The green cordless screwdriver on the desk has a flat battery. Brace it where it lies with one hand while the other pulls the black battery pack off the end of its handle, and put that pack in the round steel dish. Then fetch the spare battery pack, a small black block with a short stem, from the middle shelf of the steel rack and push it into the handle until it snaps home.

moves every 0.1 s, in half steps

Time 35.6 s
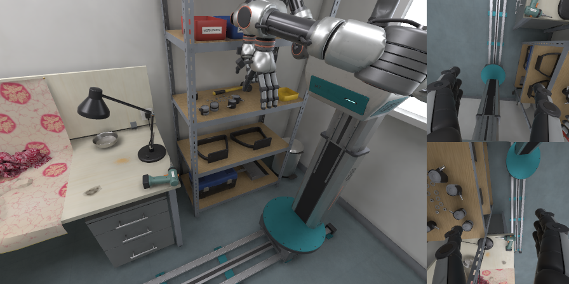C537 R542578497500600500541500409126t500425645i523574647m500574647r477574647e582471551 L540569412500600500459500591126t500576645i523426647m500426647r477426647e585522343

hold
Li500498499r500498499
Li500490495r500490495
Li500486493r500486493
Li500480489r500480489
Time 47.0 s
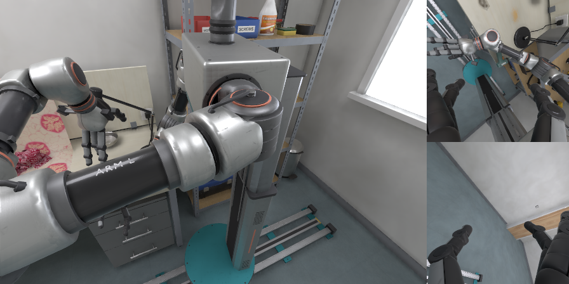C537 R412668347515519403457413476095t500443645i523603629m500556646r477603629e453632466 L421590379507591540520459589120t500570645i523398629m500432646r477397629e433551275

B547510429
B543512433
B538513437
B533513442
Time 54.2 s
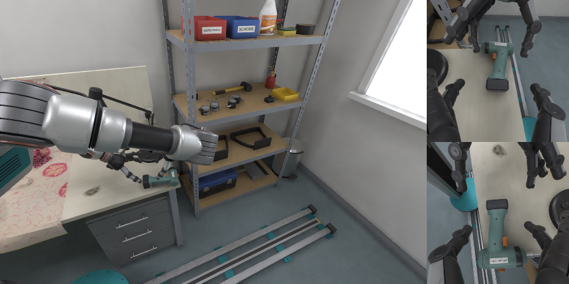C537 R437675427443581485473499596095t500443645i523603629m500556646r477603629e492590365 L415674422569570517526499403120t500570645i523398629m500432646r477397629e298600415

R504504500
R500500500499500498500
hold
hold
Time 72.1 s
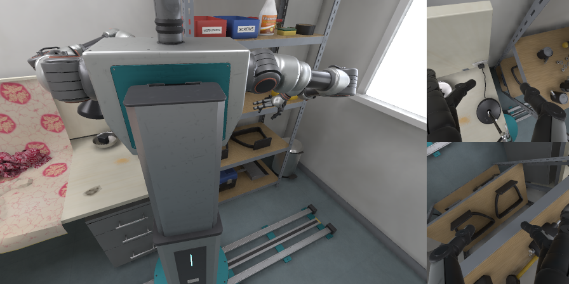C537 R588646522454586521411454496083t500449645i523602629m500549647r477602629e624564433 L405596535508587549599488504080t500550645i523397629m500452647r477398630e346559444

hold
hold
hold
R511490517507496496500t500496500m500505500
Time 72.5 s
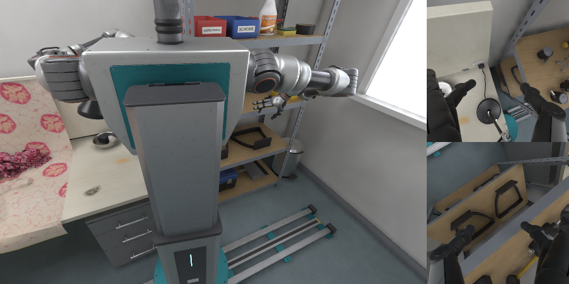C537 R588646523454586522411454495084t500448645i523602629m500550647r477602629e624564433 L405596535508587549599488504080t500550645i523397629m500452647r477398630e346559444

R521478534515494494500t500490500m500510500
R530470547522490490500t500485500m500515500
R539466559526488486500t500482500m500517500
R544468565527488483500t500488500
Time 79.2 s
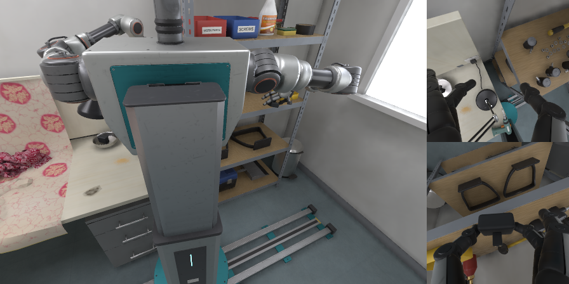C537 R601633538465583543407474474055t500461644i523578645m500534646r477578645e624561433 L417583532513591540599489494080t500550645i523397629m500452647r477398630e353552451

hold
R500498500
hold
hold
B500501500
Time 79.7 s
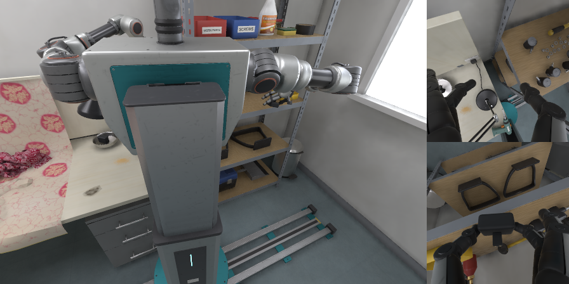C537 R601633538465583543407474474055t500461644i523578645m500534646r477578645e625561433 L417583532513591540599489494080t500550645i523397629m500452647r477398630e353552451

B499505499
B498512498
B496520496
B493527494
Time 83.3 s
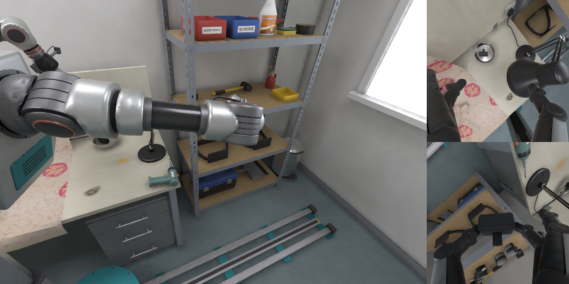C537 R503639457464584541409459504055t500461644i523578645m500533646r477578645e518563354 L335586466518594529593493464115t500566645i523397629m500434646r477398630e251552418

R440526478479512520500 L516530400489520504500
R439528476478514521500 L521538404489520504500
R436528475475514521500 L523544408490520503500t500501500
R435528476475514521500 L525552413491520500500
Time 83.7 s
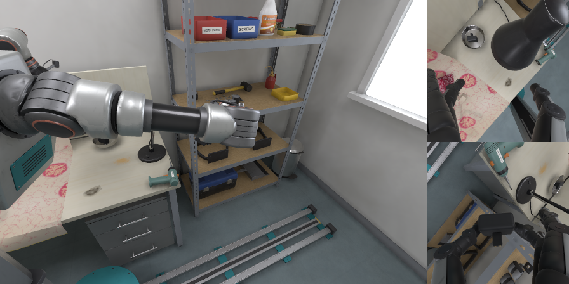C537 R489645451455584531418447522055t500461644i523578645m500533646r477578645e517566355 L339595445520596520587492451120t500570645i523397629m500432647r477398630e249557417

R435528476475516521500 L528560421492520498500
R434528475474516519500 L529566427494522497500
R435526474473514517500 L529574436496520493500
R435526474473514517500 L532580446497520490500
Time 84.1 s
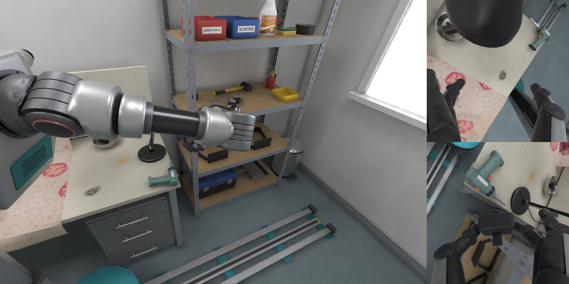C537 R474651446446582520430443542055t500461644i523578645m500533646r477578645e516571358 L346611430526596513578488439120t500570645i523397629m500432647r477398630e249566415

R435526474472514515500 L534586454499520489500
R435528474472514515500 L536590462500518488500
R435528474472514515500 L537592468502518487500
R435526474469514515500 L539592472506518485500
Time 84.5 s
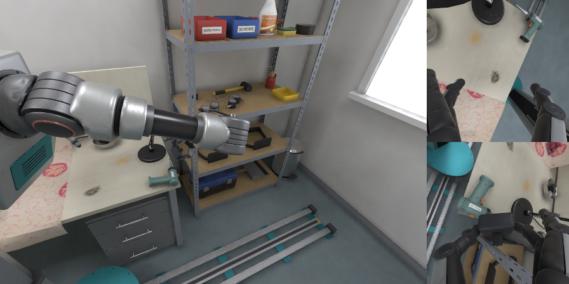C537 R459658440438578509442447562055t500461644i523578645m500533646r477578645e513576361 L354631422535593510567482428120t500570645i523397629m500432647r477398630e251579411

R435526472468512513500 L544592476508518486500
R433528473469512510500 L547588477510518485500
R434530470468514508500 L549584480512518484500
R434528470468514508500 L552582483515518485500
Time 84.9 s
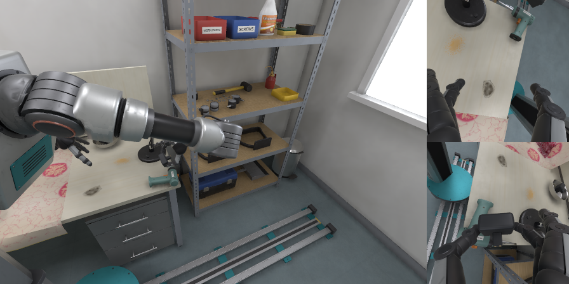C537 R444664433432574497454460579055t500461644i523578645m500533646r477578645e509583364 L365650416546588511554481418120t500570645i523397629m500432647r477398630e254592407

R431528469468512508500 L554580486516516484500
R431530469468512508500 L557576487516516484500
R431530469467512507500 L559572491519518485500
R430530468466510505500 L561568494522518486500
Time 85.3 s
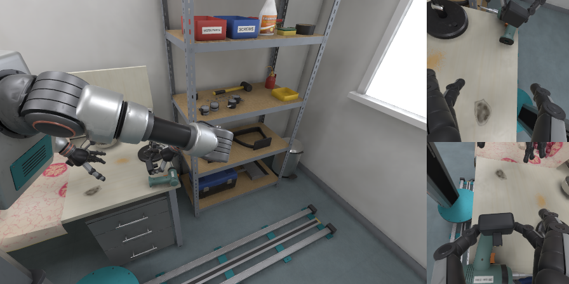C537 R428670427427567486463479591055t500461644i523578645m500534646r477578645e504591368 L378666414558581514540487409120t500570645i523397629m500432647r477398630e261603403

R433528468468510504500 L562564496524516485500
R436526471471510502500 L558558498524514485500
R451522477478508501500 L547544499519510489500e535528490
R465514482484504500500 L532528501515506494500e526518493
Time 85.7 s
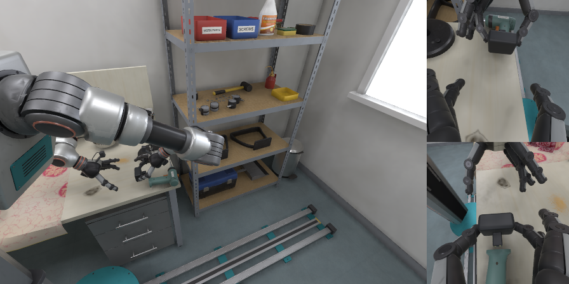C537 R416676421425562478470498595055t500461644i523578645m500534646r477578645e498598372 L390677413566572520530498405120t500570645i523397629m500432647r477398630e270611400

R482506492491502500500 L517514502509502495500
R495502498
hold
hold
hold
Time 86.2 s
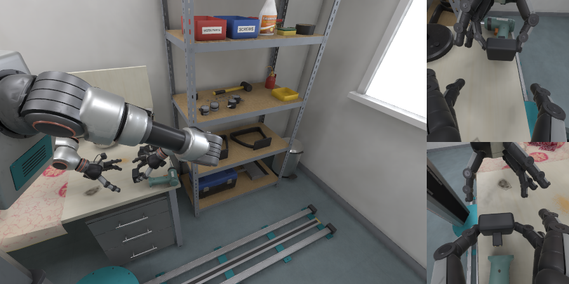C537 R414676420425562477470500595055t500461644i523578645m500534646r477578645e496599373 L391678413567571521530500405120t500570645i523397629m500432647r477398630e272612399

hold
R503500501 L501500502
R504500503 L502500504
hold
hold
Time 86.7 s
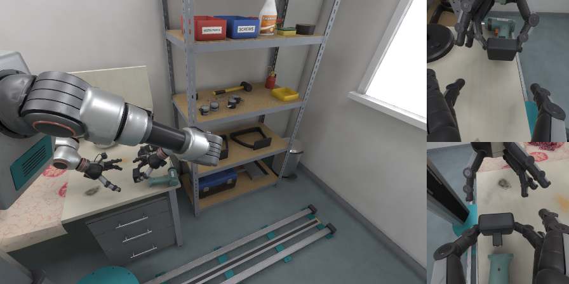C537 R415677420425562477470500595055t500461644i523578645m500534646r477578645e496599373 L391678413567571521530500405120t500570645i523397629m500432647r477398630e272612399

hold
R497518499498502501500
R496536500
R497544499501502502500
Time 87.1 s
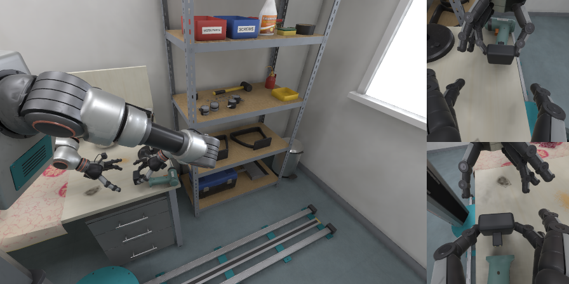C537 R414682421424561477471500596055t500461644i523578645m500534646r477578645e494601373 L391678413567571521530500405120t500570645i523397629m500432647r477398630e272612399

R500546500
R500540500500502500500
R498528501
R500520500
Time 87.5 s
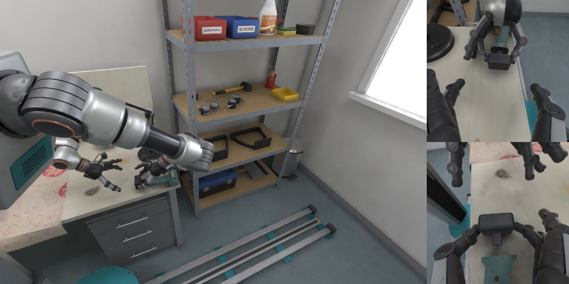C537 R414690421424561478472500596055t500461644i523578645m500534646r477578645e490606373 L391678413567571521530500405120t500570645i523397629m500432647r477398630e272612399

R499516498
hold
hold
hold
R501500502t500516497m500475493
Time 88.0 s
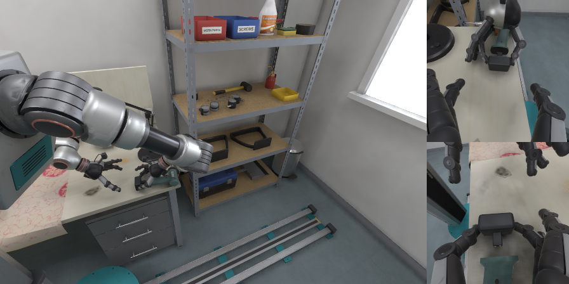C537 R414691420424561478472500596055t500461644i523578645m500534646r477578645e489607373 L391678413567571521530500405120t500570645i523397629m500432647r477398630e272612399

Rt500501500m500499500
Rt500499500m500501500
Rt500498500m500501500
Rt500498500m500501500
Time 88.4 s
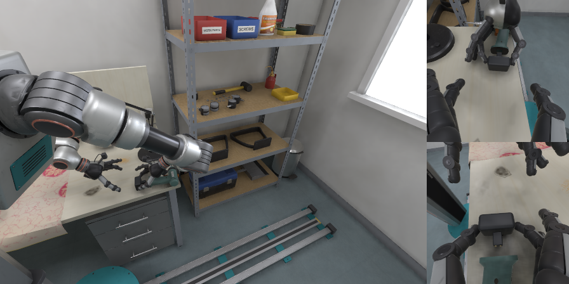C537 R414691421424561478472500596060t500459644i523578645m500536646r477578645e489607373 L391678413567571521530500405120t500570645i523397629m500432647r477398630e272612399

Rt500498500i500502499m500502500r500502499
Rt500491500i500511495m500510500r500511495
Rt500484500i500514492m500515500r500514492
Rt500483500i500516490m500517500r500516490
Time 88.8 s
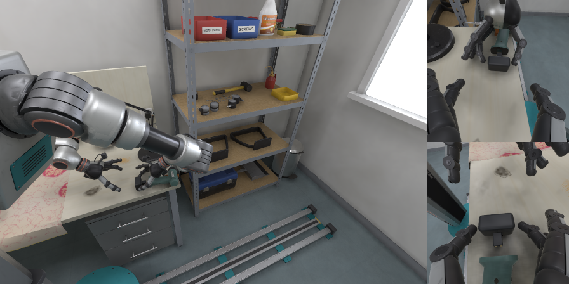C537 R414691421424561478472500596081t500449645i523589639m500547647r477589639e489607373 L391678413567571521530500405120t500570645i523397629m500432647r477398630e272612399

Rt500490500i500513491r500513491
hold
Ri500507495r500507495
hold
hold
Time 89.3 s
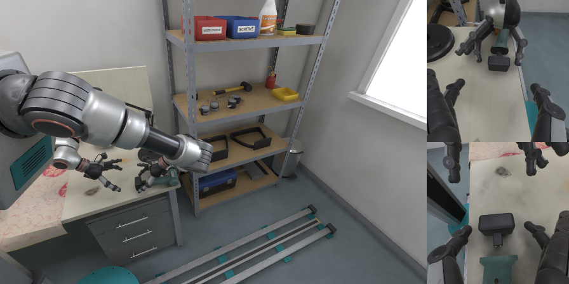C537 R414691421424561478472500596095t500443645i523602630m500556647r477602630e489607373 L391678413567571521530500405120t500570645i523397629m500432647r477398630e272612399

Ri500501499r500501499
hold
R500490500 L503498501
R500472500 L506498503
R508460502501500497500 L520496507
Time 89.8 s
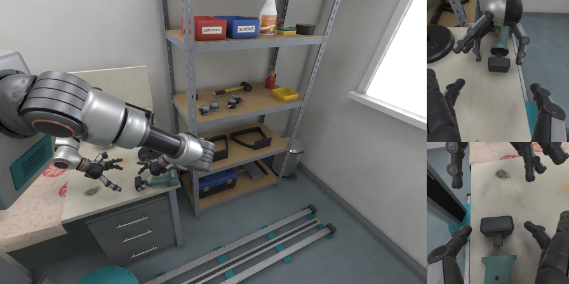C537 R414687421424561478472500596096t500443645i523602629m500556647r477602629e491606373 L393678414567571521530500405120t500570645i523397629m500432647r477398630e273612399

R523454505502500492500 L541492512
R544458510504498486500 L550490516
R566468516506498481500 L544490514
R574476519506498478500 L534492511
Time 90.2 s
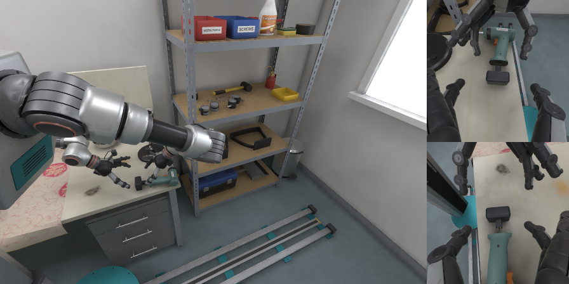C537 R426679423432571480472500596096t500443645i523603629m500556647r477603629e499596373 L402676417567571521530500405120t500570645i523397629m500432647r477398630e282612402

R571482518506498478500 L527492508
R559486516506498481500 L520494507
R545488512505498484500 L515496506
R529494507501498490500 L509498504
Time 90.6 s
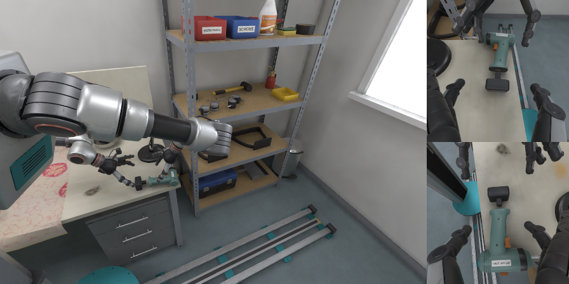C537 R438676426443580483471500596096t500443645i523603629m500556647r477603629e504588372 L406675418567571521530500405120t500570645i523397629m500432647r477398630e286612403

hold
R501500502
hold
hold
hold
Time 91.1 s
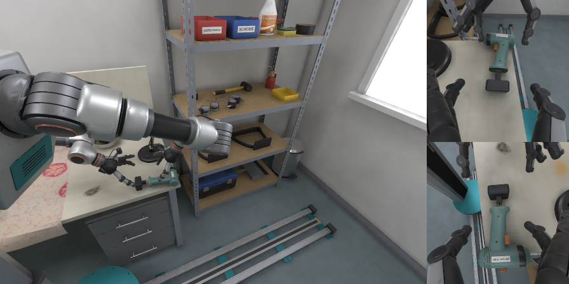C537 R438676426443580482470500595096t500443645i523603629m500556647r477603629e504588373 L407675418567571521530500405120t500570645i523397629m500432647r477398630e287612403

R497516499t500503500m500497500 L503516501t500497500m500502500
R495534498t500509500m500492500 L505532502t500491500m500508500
R494540497t500512500m500488500 L505538502t500488500m500511500
R495540498m500488500 L506538503t500490500m500511500
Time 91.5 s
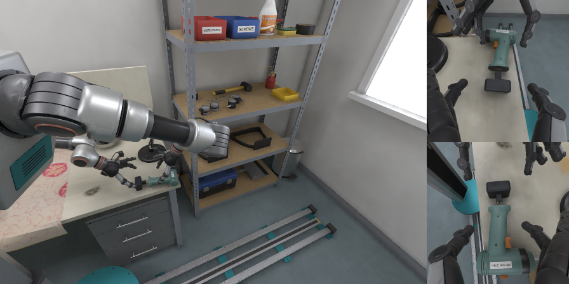C537 R437682426443580482470500595083t500449645i523603629m500549647r477603629e502591374 L408681419567571521530500405106t500563645i523397629m500439647r477398630e289613402

R494540497502500499500t500507500m500488500 L505538502t500493500m500510500
R495538496t500505500m500488500 L505538502t500495500m500511500
R494536497t500505500m500488500 L505536502t500495500m500511500
R495530498t500507500m500488500 L505530502t500494499m500511499
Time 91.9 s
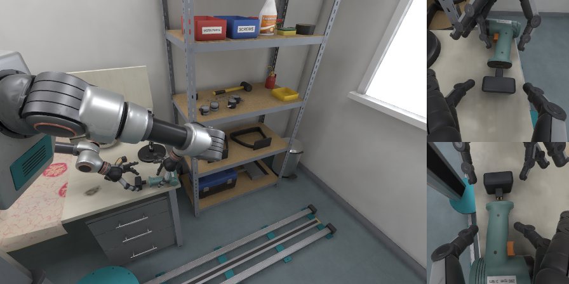C537 R436691426443580482470500595062t500456645i523603629m500535647r477603629e498596374 L409689419567571521530500405086t500555646i523397629m500452647r477398630e293615401

R497518499t500509500m500488500 L503516501t500492499m500511499
R500506500t500512500m500488500 Lt500492500m500512500
Rt500512500m500495500 L498500501t500491500m500505500
Rt500512500m500501500 Lt500491500m500505500
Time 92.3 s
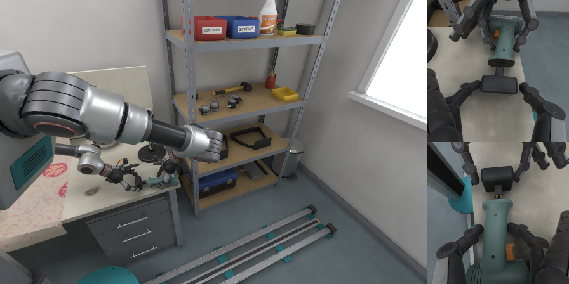C537 R436693426443580482470500595040t500466645i523603629m500524647r477603629e497597375 L409691419567571521530500405066t500547645i523397629m500464647r477398630e294615400

Rt500505500m500499499 Lt500491500m500499500
Rt500509497i500497502m500479493r500497502 Lt500491500m500499500
Rt500519493i500494505m500461482r500494505 Lt500496500m500508499
Rt500529488i500494505m500452472r500494505 Lt500485497i500504503m500529492r500502501
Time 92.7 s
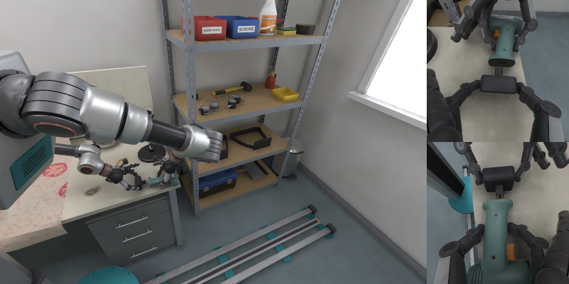C537 R436693425443581482470500595036t500469645i523600631m500523646r477600631e497597375 L409691419567571521530500405059t500540645i523397629m500463647r477398630e294615400

Ri500494505m500455474r500494505 Lt500474493i500506505m500545483r500505504
Rt500531488i500494505r500494505 Lt500469491i500506505m500547479r500507506
Ri500493505m500455474r500493505 Lt500466490i500506505m500547479r500506505
Ri500493504r500493504 Li500506505r500504503
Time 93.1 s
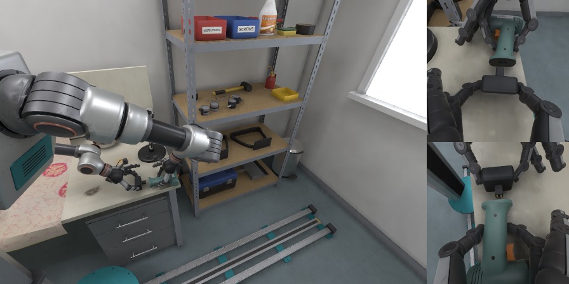C537 R436693425443581482470500595035t500469644i523593637m500522646r477593637e497597375 L409691419567571521530500405055t500540645i523404634m500467646r477407637e294615400

Ri500493504r500493504 L502498499i500507505r500504503
R500496500498500505500i500493504r500493504 L504498495i500507504
R503492501497500511500i500493504r500493504 L508498493500498500500
R503494501498500508500i500493504r500493504 L511496494i500506504
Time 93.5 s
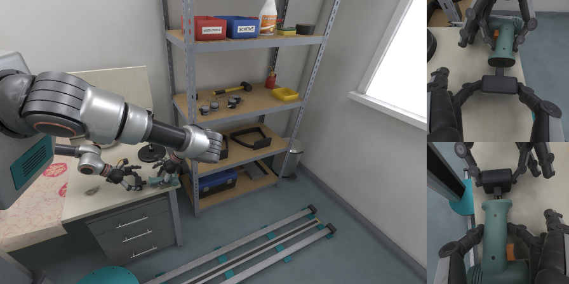C537 R436692425440578481470500595035t500469644i523584642m500522646r477584642e497598374 L410691419567571522531500405055t500539645i523412640m500467646r477410640e295616400

R500498500 L511498496500498500500i500507504
hold
Li500503501r500501500
Li500502501
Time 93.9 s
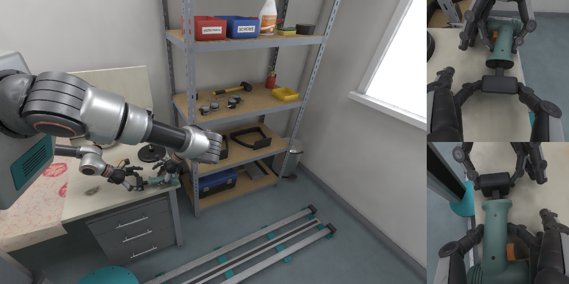C537 R436692425439577481470500595035t500469644i523580645m500522646r477580645e496598374 L412691418567571522531500405055t500539645i523419644m500467646r477411640e296616399

L500498500i500503501
L500498500r500504502
Li500503501r500506503
hold
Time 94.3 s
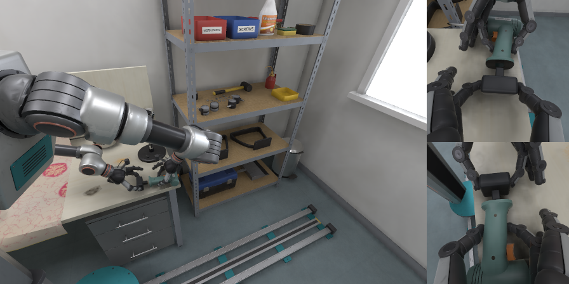C537 R436692425439577481470500595035t500469644i523580645m500522646r477579645e496598374 L412691418567571522531500405055t500539645i523422645m500467646r477415642e296616399

Lr500505503
L499498498r500505502
hold
hold
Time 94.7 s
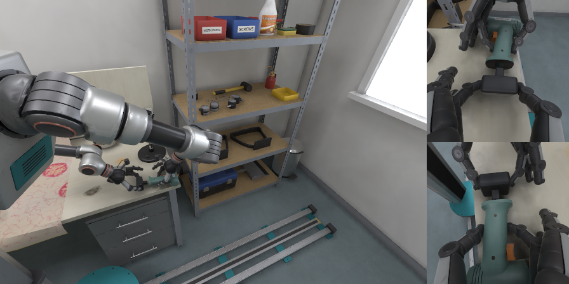C537 R436692425439577481470500595035t500469644i523579645m500522646r477579645e496598374 L411691418567571522531500405055t500539645i523422645m500467646r477422645e296616399

hold
L503500501500498500500
L506500503
L508498502500498500500
L508498502
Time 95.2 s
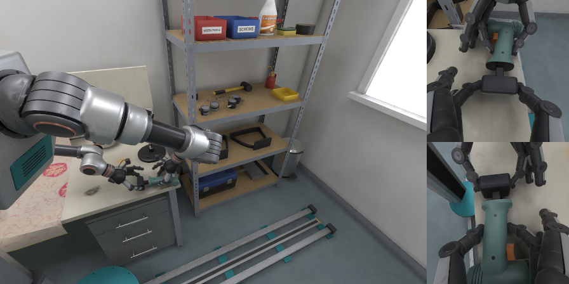C537 R436692425439577481470500595035t500469644i523579645m500522646r477579645e496598374 L413690419567571523533500405055t500539645i523422645m500467646r477422645e297617398

L506500503
L506500503
L511498503
L511498503
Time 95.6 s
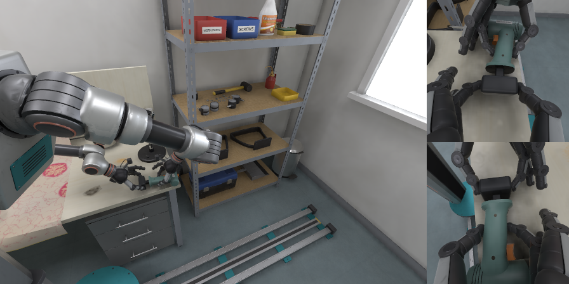C537 R436692425439577481470500595035t500469644i523579645m500522646r477579645e496598374 L415690419567571523533500406055t500539645i523422645m500467646r477422645e299617399

L505500502
L503500501
hold
hold
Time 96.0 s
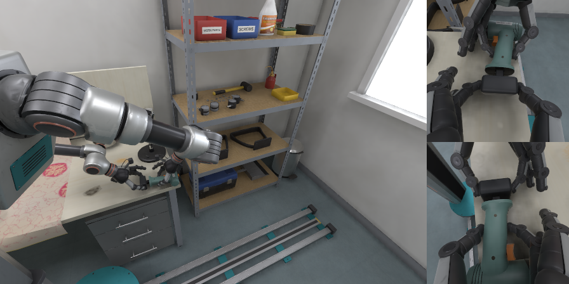C537 R436692426439577481470500595035t500470644i523579645m500522646r477579645e496598374 L415691420567571523533500406055t500539645i523422645m500467646r477422645e300616399

L509498504
L517498507
L522498506
L523498508
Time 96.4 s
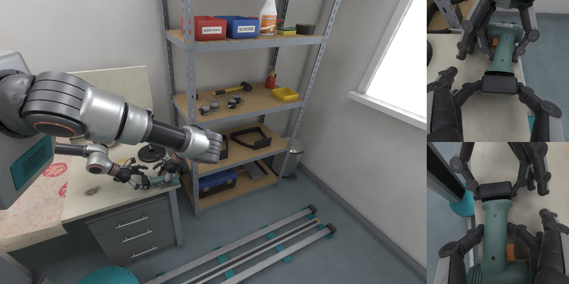C537 R437692426440577481471500596035t500470644i523579645m500522646r477579645e497598374 L418691421566571523533500405055t500539645i523422645m500467646r477422645e303616399

L523498508
L524498507
L527498508
L530496509
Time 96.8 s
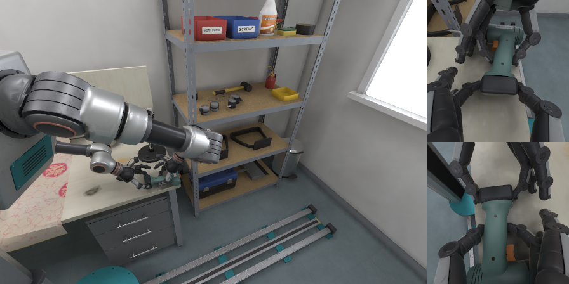C537 R438692426440578482471500596035t500470644i523579645m500522646r477579645e497598374 L421691422566571523533500405055t500539645i523422645m500467646r477422645e306615400

L522498506
hold
L504498500
R483502493 L493498495
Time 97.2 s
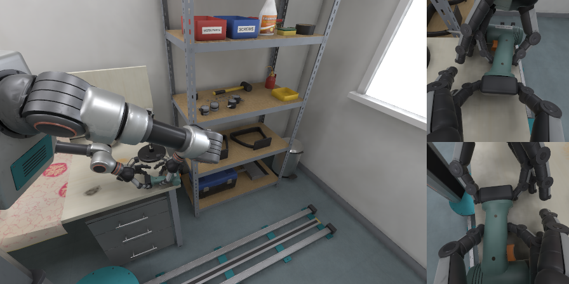C537 R437692426440578481471500596035t500470644i523579645m500522646r477579645e497598374 L421691422566571523532500405055t500539645i523422645m500466646r477422645e307615400

L485502493
L482502492
L485500494
Lt500468491
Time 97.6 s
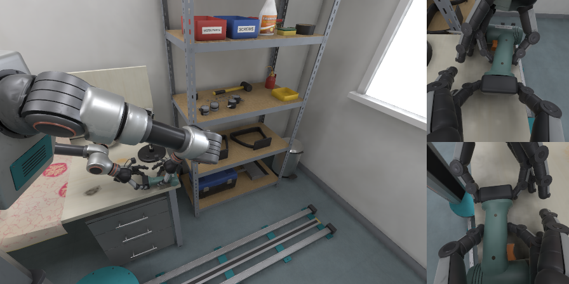C537 R435692425439577481470500595035t500470644i523579645m500522646r477579645e496598374 L418691420567571523533500406055t500539645i523422645m500466646r477422645e303616399

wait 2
Rt500516496m500475490 L495500498t500484497m500526493
Rt500500501m500499500 Lt500499500m500501500
Rt500499500m500501500 Lt500501500m500499500
R503498501t500499500m500501500 Lt500501500m500499500
Rt500499499m500501499 Lt500502500m500499500
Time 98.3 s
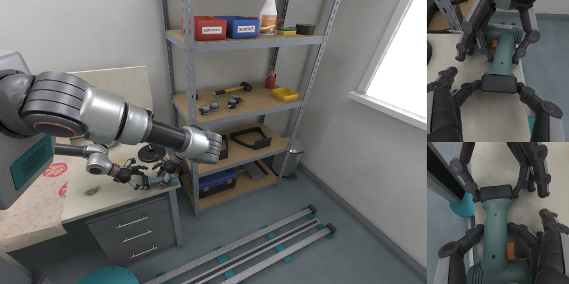C537 R436692425439577481470500595040t500467645i523579645m500525647r477579645e496598374 L418691420567571523533500406060t500541645i523422645m500464647r477422645e303616399

Rt500498499m500501499 Lt500502500m500499500
Rt500491500i500510495m500512500r500510495 Lt500509500i500490495m500490500r500490495
Rt500485500i500514492m500519500r500514492 L500500500t500516500i500484491m500485500r500486492
Rt500482500i500516489m500520500r500516489 Lt500518500i500484490m500482500r500486492
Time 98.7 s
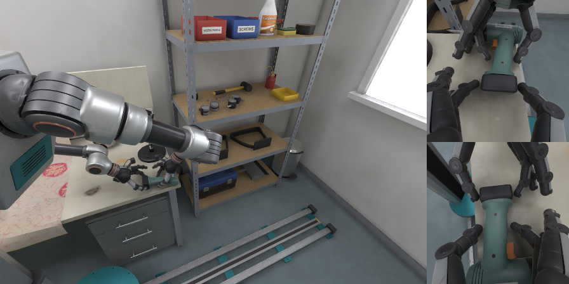C537 R436692425439577481470500595056t500461645i523588640m500534647r477588641e496598374 L418691420567571523533500406074t500548645i523415641m500456647r477415641e302616399

Rt500487500i500510492m500514500r500510492 Lt500513500i500485490m500486500r500487492
Rt500494500i500508494r500508494 Lt500506500r500490493
Rt500499500i500506495r500506495 Li500493494r500492493
hold
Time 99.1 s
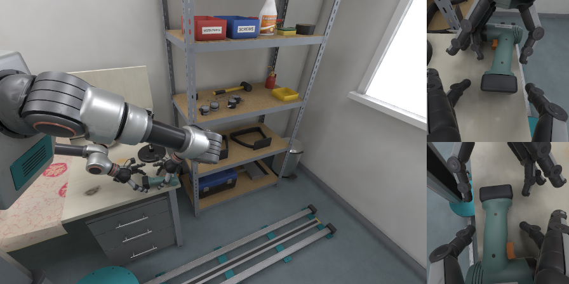C537 R436692425439577481470500595080t500450645i523596635m500548647r477596635e496598374 L418691420567571523533500406099t500560645i523399631m500443647r477402633e303616399

Ri500504497r500504497 Li500498498
Li500498498r500494494
Ri500505496r500505496
R500490500 L500488500
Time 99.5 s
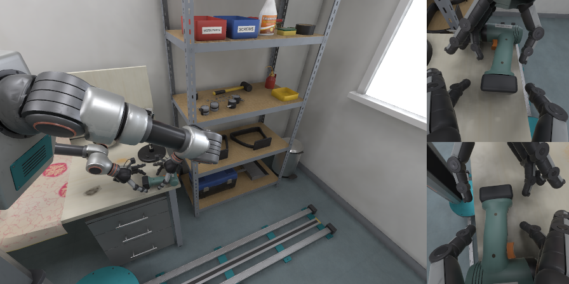C537 R436692425439577481470500595080t500450645i523598633m500548647r477598633e496598374 L418691420567571523533500406100t500560645i523402633m500442647r477401633e303616399

R500472500i500504496r500504496 L500470500r500496496
R503452501i500503497r500503497 L496452500i500497498
R508434502501498502500i500503497r500503497 L493434499
R514424504500498504500i500503498r500503498 L486424499497502499500i500496496
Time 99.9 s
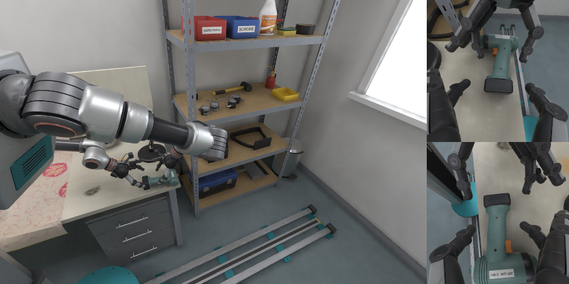C537 R437682426439577481470499595080t500450645i523599632m500548647r477599632e501592373 L417681420567571523533500406100t500560645i523401632m500442647r477402633e298614401

R519422506501498506500 L479424500495502498500i500497497
R518434504501498506500i500503497r500503497 L478436501495502498500r500496496
R515450503503500505500 L482450501496502497500
R511470503 L489470501
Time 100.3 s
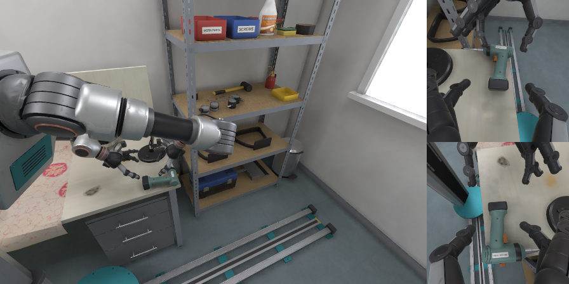C537 R440668427437575483469496595080t500450645i523602630m500548647r477602630e507584370 L412666420568570520532497405100t500560645i523398629m500442647r477402633e291610406

R505488502 L496488500
L500498500498500501500r500496496
hold
hold
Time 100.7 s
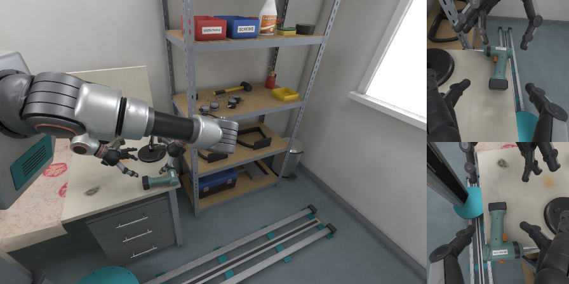C537 R441666427436575483469496595080t500450645i523603629m500548647r477603629e507584369 L412665420568571520532496405100t500560645i523398629m500442647r477402633e290609406

Lr500494494
hold
Lr500496496
Lr500496496
